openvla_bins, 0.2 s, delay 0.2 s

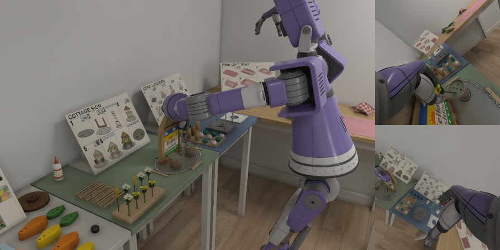R 401 -455 1626, 0 92 39, -86 -20 48, 96, tips 15 -12 123, 21 106 124, 4 106 125, -13 107 122. L -19 32 1610, -5 81 59, -49 49 -72, 28, tips 16 -25 125, 21 -68 126, 5 -68 125, -10 -40 66. Base. Camera 799, 0 -92 -39

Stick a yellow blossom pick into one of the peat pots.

128 128 128 128 128 128 255 128 128 128 128 128 128 128 128 128 128 128 128 129 130 130 128 128 128 35 128 128 128 128 128 128 128 128 128 128 128 128 128 128 128
